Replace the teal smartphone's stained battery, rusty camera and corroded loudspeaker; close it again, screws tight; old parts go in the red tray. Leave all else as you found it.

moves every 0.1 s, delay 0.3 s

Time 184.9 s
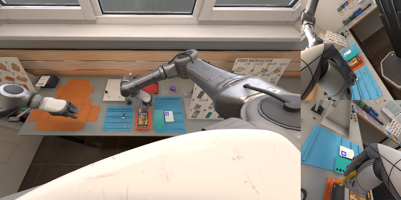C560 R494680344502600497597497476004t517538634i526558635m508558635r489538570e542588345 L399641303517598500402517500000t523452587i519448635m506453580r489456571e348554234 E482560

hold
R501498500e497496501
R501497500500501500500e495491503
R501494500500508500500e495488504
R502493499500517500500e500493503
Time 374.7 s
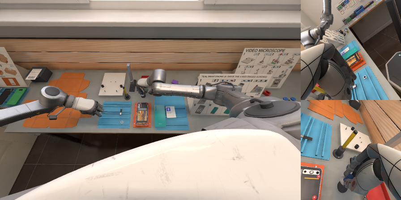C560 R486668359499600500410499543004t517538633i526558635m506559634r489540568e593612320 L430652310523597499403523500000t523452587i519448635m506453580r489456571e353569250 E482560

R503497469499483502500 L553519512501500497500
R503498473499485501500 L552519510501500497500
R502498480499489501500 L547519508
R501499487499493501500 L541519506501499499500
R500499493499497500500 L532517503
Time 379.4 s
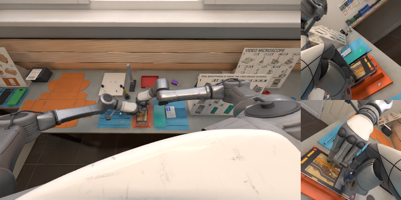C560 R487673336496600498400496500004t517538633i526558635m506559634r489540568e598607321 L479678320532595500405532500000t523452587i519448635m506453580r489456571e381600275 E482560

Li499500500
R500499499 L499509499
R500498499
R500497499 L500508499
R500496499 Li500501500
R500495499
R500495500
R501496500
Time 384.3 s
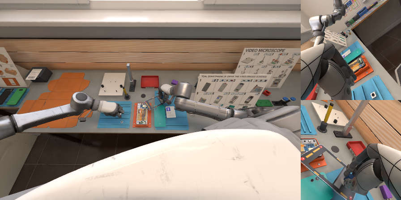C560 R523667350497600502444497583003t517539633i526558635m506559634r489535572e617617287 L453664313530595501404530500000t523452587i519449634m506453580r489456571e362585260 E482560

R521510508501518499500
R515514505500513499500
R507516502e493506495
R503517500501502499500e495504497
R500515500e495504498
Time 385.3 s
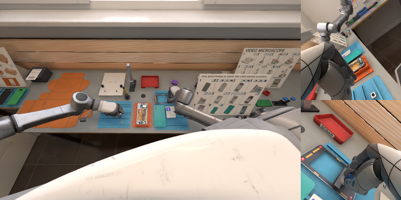C560 R538679356499600504483496599003t517539633i526558635m506559634r489535572e612626273 L453664313530596501404530500000t523452587i519449634m506453580r489456571e362585260 E482560

R500500499
R500501499
R500502499
R500503499
R500504499499501500500
R500504502492501499500
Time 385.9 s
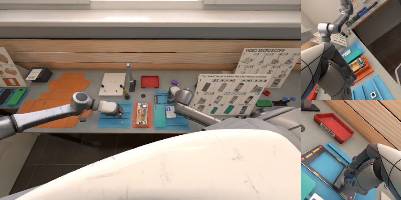C560 R538679356499600504483495599003t517539633i526558635m506559634r489535572e611626273 L453664313530596501404530500000t523452587i519449634m506453580r489456571e363585261 E482560

R500504505485500498500
R499504507481500497500
R499504507480500497500
R499505507480500497500
R500505507480499497500i498494498m500495498 L501499500
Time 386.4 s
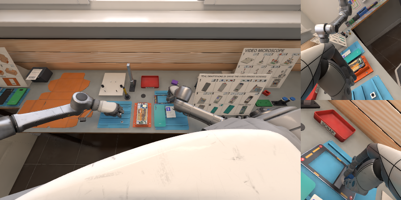C560 R538680358500600495484505599003t517538634i526557635m506558633r489535572e611625279 L453664314530596501404530500000t523452587i519449634m506453580r489456571e363585261 E482560

R500504507480499497500t504520494i499496499m500496499
R500504506482500497500t504521493i499497499m500497499
R500503504489500498500i500498499
Rt504522493
hold
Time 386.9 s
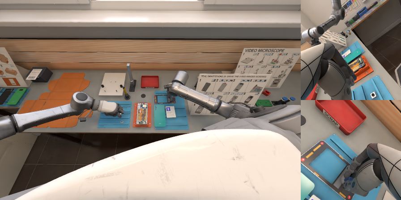C560 R538680360506590457485543589005t516533635i525553633m506555632r489535572e604621300 L453664314530596501404530500000t523452587i519449634m506453580r489456571e363585261 E482560

hold
R500499499
R500498498
R501496497502500500500
R501492495504500501500
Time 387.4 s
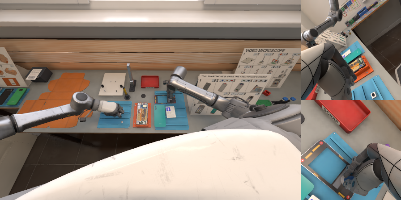C560 R538680360507587452486549586003t516537634i526555634m506557633r489535572e603620302 L453664313530596501404530500000t523452587i519449634m506453580r489456571e363585261 E482560

R501488493508500501500
R502487491512500502500
R502489490514500502500
R502491490513500502500
R501494492510499501500
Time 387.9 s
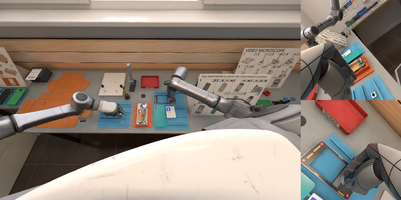C560 R538677359506591459485541590003t517539634i526557635m506559634r489535572e607620296 L453664313530596501404530500000t523452587i519449634m506453580r489456571e363585260 E482560

R501496495506500501500
R500498498503500501500
R500499498
hold
hold
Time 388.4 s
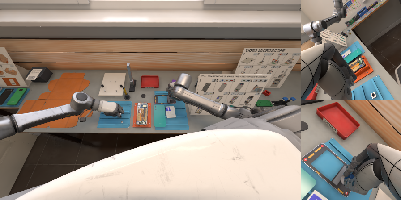C560 R538673356504597476484525596003t517539634i526557635m506560634r489535572e611621289 L453664313530596501404530500000t523452587i519449634m506453580r489456571e362585261 E482560

R500496499
R499493500
R494491501501497500500
R486489502502493501500
R475490503503489502500
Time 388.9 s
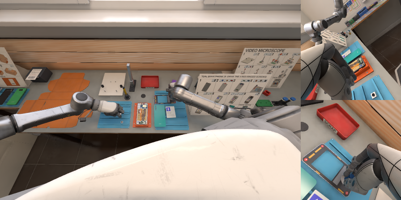C560 R538672356503597477484524596003t517539634i526557635m506560635r489535572e611621289 L453664313530596501404530500000t523452587i519449634m506453580r489456571e363585260 E482560

R465491505504485503500
R457494506504481504500
R452496508505479505500
R451498508505478505500
R450498507506478505500
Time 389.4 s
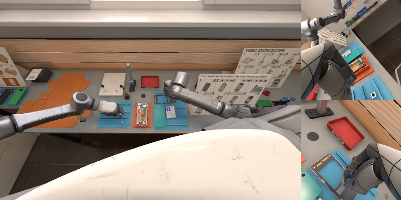C560 R526668358505598482466518592003t517539634i526557635m506560635r489535572e606621296 L453664313530596501404530500000t523452587i519449634m506453580r489456571e362585261 E482560

R450498507506478505500
R452498508505479505500
R458502507504481505500
R465507506504484505500e481496518
R475514503503489504500
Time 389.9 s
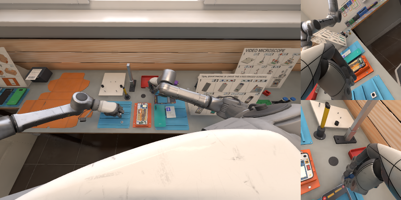C560 R503667362503600492435508575003t517539634i526557635m506560635r489535572e596621306 L453664313530596501404530500000t523452587i519449634m506453580r489456571e363585260 E482560

R486518502502493503500
R494521500
R499520499
R501516499
R500510499
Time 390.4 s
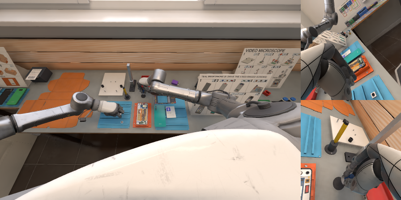C560 R486674366498600498417500556003t517539634i526557635m506560635r489535572e586621312 L453664313530596501404530500000t523452587i519449634m506453580r489456571e363585260 E482560

R500505499
R500502499
R501501499
hold
hold
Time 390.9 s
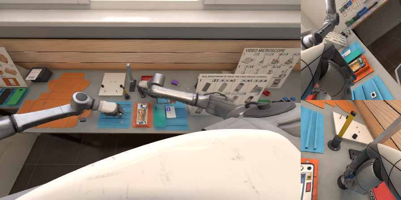C560 R486680366498600498417499556003t517539634i526557635m506560635r489535572e585623311 L453664313530596501404530500000t523452587i519449634m506453580r489456571e363585260 E482560

hold
hold
hold
R502499500
hold
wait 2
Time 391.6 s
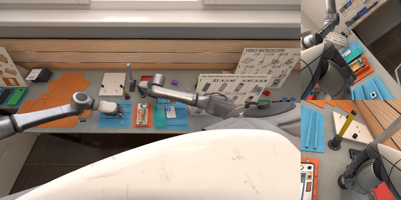C560 R486681366498600498417499556003t517539633i526557635m506560635r489535572e585623311 L453664313530595501404530500000t523452587i519449634m506453580r489456571e363585260 E482560

Rt502508497i499497499m500496498
Rt500499500i500499500m500499500
Ri500501500m500501500
hold
Rt500500499i500502500m500501500
Rt500499500m500501500
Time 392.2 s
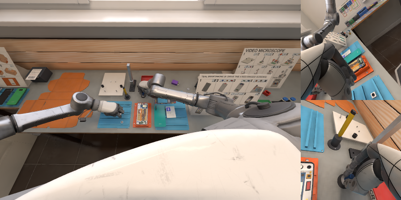C560 R486680366498600498417499556006t516537634i527557635m506561635r489535572e585623311 L453664313530595501404530500000t523452587i519449634m506453580r489456571e363585260 E482560

Rt499496500i500506500m500505500
Rt498491501i501513500m500510500r500504500
Rt498489500i499515500m501513500r500505501
Rt498490500i499513500m501511500r500505501
Rt499495500r500504499
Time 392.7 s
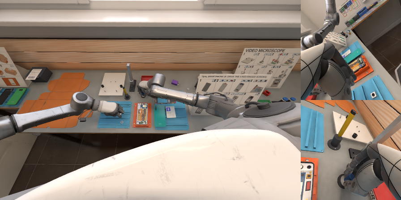C560 R486681366498600498417499556017t516533634i527565635m506567635r489536572e585623311 L453664313530596501404530500000t523452587i519449634m506453580r489456571e363585260 E482560

hold
Rr500502499
hold
hold
hold
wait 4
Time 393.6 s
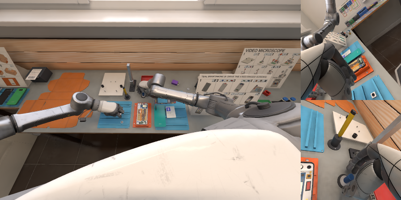C560 R486681366498600498417499556038t514524634i526578635m507578635r489543572e585623311 L453664313530596501404530500000t523452587i519449634m506453580r489456571e363585260 E482560

R500496499
R500493499
R501487499
R501482499
R500480499
R500480499
R500484500
R500490500
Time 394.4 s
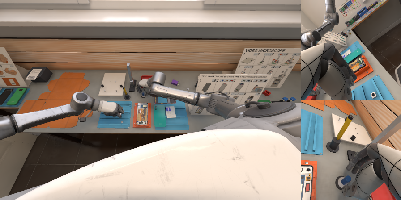C560 R486675366497600498417499556038t514524634i526578635m507578635r489543572e587621312 L453664313530595501404530500000t523452587i519449634m506453580r489456571e363585260 E482560

R500495499
hold
R501499499
hold
Ri500500501
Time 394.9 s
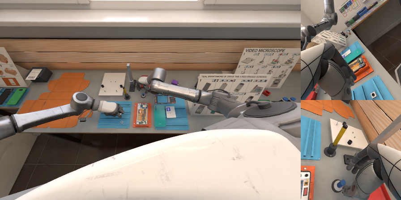C560 R486669366498600498417499556038t514524634i526578635m507578635r489543572e587620314 L453664313530595501404530500000t523452587i519449634m506453580r489456571e363585260 E482560

Rt499497501i499505502m499495498
Rt498486502i497516503m499482486
Rt496475501i495527501m499470465
Rt495472498i494527497m500477456
Rt497480497i493517496m501489463
Rm501498484
Rm501499494
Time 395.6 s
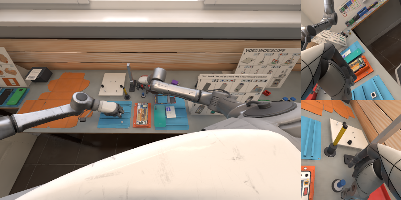C560 R486669366498600498417499556056t511504636i522601638m505551609r489543572e587620314 L453664313530596501404530500000t523452587i519449634m506453580r489456571e363585260 E482560

Rm500500497
R500499498t500504501i500498501m500501497
R500499493499498500500t501507501i500494501
R501499486498496500500t502510501i500491501
R502499475496493501500t502510500i500491500
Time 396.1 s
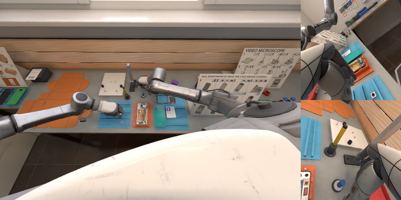C560 R486669366498600498417499556073t509490633i516612634m507546581r489543572e587620314 L453664313530596501404530500000t523452587i519449634m506453580r489456571e363585260 E482560

R502500463494489502500t502509500i500491500
R502500453492486503500t502509497i500490498
R501500446491484503500t502509494i500490495
R501500443490484503500t502508493i500491493 L504500503
R501500443489484503500t501505495i500496495 L508501508
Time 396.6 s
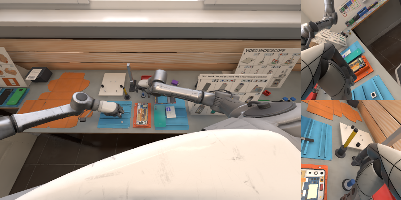C560 R486669356497600492412501548053t511504634i516599635m507547580r489543572e591619313 L453664313530595501405530500000t523452587i519449634m506453580r489456571e363585260 E482560

R501500444489483503500t501504496i500496495 L516502516
R501501445489483503500t501508499i501492499m500500499r500500499 L523504523499500499500
R501503450491485502500t500499500i500499499m500499500 L530506529
R501506458492488502500t500501500i500498499m500499500 L534507531
R500510470494491502500t500509499i501491497m500500498r500501498 L534509527
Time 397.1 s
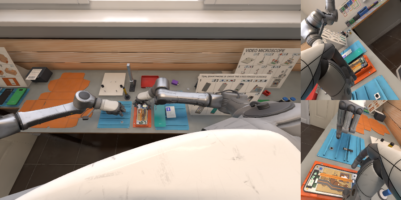C560 R487670324497596474401502517034t514516626i516585627m507547580r489543572e598616311 L457665318530595500405530500000t523452587i519449634m506453580r489456571e368588267 E482560

R500512481496494501500t500500499i500502500m500501500r500500501 L531511520
R500511491i499505500r500500501 L525512510
R500507496t499494499 L519511504
R500504498 L512509500
R500501499 L506505499
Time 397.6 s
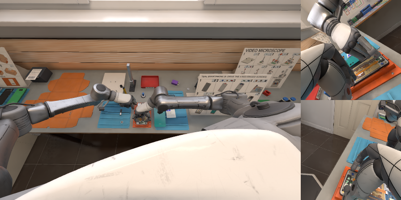C560 R487674307500593463400500500027t515521625i517581626m507547579r489543571e597617310 L474670331531595499405531500000t523452587i519449634m506453580r489456571e382594280 E482560

L502502498
hold
L500499499500500499500
hold
hold
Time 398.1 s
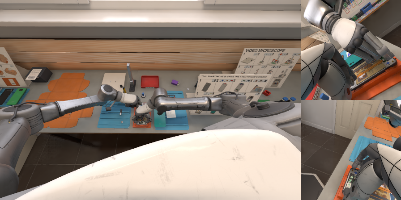C560 R487676307500593463400500500033t514517624i516585626m507547580r489543571e597618310 L478674332531595500405531500000t523452587i519449634m506453580r489456571e385597281 E482560

hold
hold
hold
R499499499
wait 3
R500501498t501503498i501496498 L500501499
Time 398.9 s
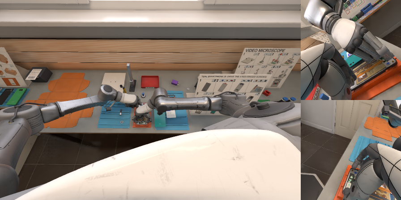C560 R487676307500593463400500500033t514517624i516585626m507547580r489543571e597618310 L478674332531595500405531500000t523452587i519449634m506453580r489456571e385597281 E482560

R500503498t500507499i501493499m500500499r500500499 L500503499
R500505499t500501499i500499499m500499500r500500501 L500504499
R500505499499500500500t500500501i500499500r500500501 L499504499
R501506499t500499499i500501499m500500501 L499503499
R501505499 L500502499
R500504498r500500499
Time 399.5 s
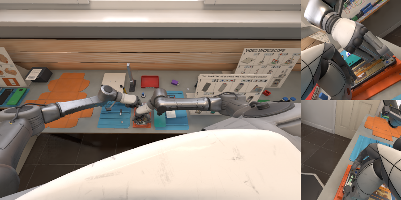C560 R487678306500593463400500500027t515520623i517581624m507547580r489543571e597618309 L478675332531595500405531500000t523452587i519449634m506453580r489456571e386598280 E482560

hold
hold
hold
hold
R500501499
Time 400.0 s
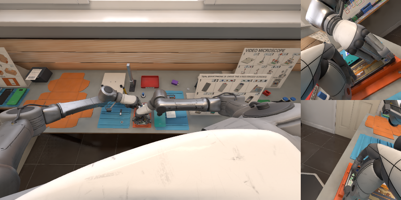C560 R487680306500593462400500500028t515520622i517581623m507547581r489543571e596619309 L478676332531595500405531500000t523452587i519449634m506453580r489456571e386599280 E482560

hold
R500500499
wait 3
Rt500499501
hold
hold
Rt500503500i500497500
R501501499t501505500i501495500
hold
R500500499t500499500i501495500
Rt500503500i500496499m500500499
Rt501508498i501491497m500500496r500500497
Rt501513497i502489496
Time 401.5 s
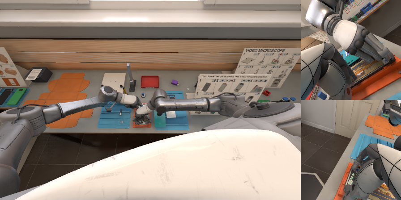C560 R487680306500593462400500500025t515521622i517578624m507547581r489543571e596619309 L478676332531595500405531500000t523452587i519449634m506453580r489456571e386599280 E482560

Rt501513497m500500497r500500497
R500501499t501514498i502488496m500500497r500500497
Rt501513498m500500497r500500497
Rt501513498m500500497r500500497
R500500499t501513497m500500497r500501497 L500500499
hold
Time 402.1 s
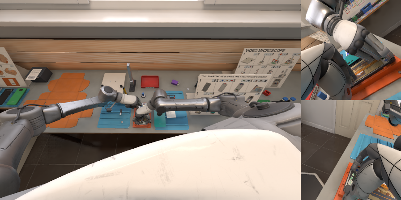C560 R487680306500593462400500500024t515522622i518578624m507547575r489544567e596619309 L478676332531595500405531500000t523452587i519449634m506453580r489456571e386599280 E482560

Rt501513497m500500497r500501497
hold
Rt501513498m500500497r500501498
hold
Rm500501498r500502499
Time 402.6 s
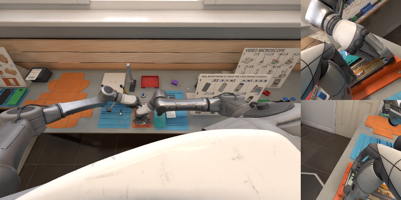C560 R487680306500593462400500500024t515522622i518578624m507547571r489545562e596619309 L478676332531595500405531500000t523452587i519449634m506453580r489456571e386599280 E482560

hold
L500501499
L500503499
L500505499
L500504499
L500504499
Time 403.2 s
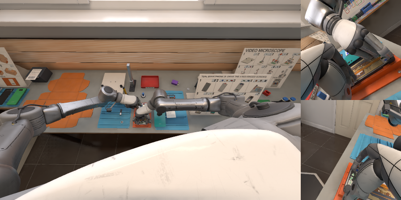C560 R487680306500593462400501500025t515522623i518578624m507548568r489547560e596619309 L478677332531595500405531500000t523452587i519449634m506453580r489456571e386599280 E482560

R500501499500500501500 L500505499i499498500
L500506499
hold
Li499498501
L499505499
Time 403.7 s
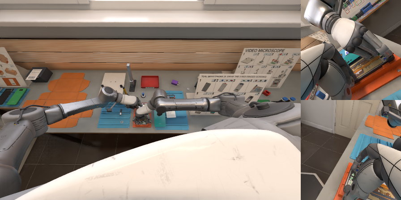C560 R487680307500593462400500500025t515522623i518578624m507548568r489547560e596619309 L478678333532595500405532500000t522452587i519450634m506453580r489456571e387601280 E482560

Li499497501
R500500499500500500500 L500507499i499497501
R500499499
L500508499i499497501
R500498499
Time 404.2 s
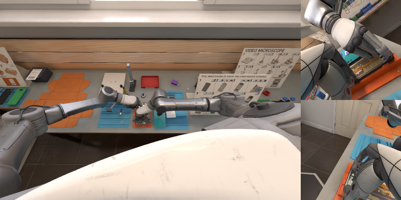C560 R487680307500593463400501500025t515522623i518578624m507548568r489547560e596619310 L478678333532595499405532500000t523452587i519449634m506453580r489456571e387600280 E482560

L500507499i499496501
R500497499500500501500t502511497i501490496
Rt502508498i500493498
R500497499t502506498i500495498 Li499495502
L500507499
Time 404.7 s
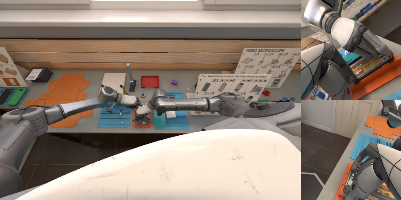C560 R487679307500593463400500500025t515522623i518578624m507548568r489547560e597619310 L478678333532595499405532500000t523452587i519449634m506453580r489456571e387601280 E482560

R500498500t502506499m500500501
R501498500t502506499i501494498r500499501 L500508499i499496501
hold
Li499495501
R500500500 Li499494502
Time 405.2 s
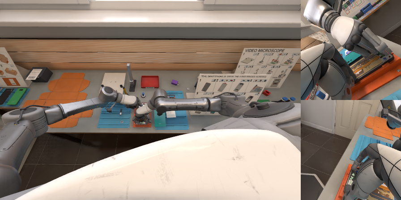C560 R487678307500593462400500500025t515522622i517578624m507548568r489547560e597618310 L478678333532595499405532500000t523452587i519448634m506453580r489456571e387601280 E482560

Li498493502
Li499497501
L501508499
hold
R501500501 Li499495502
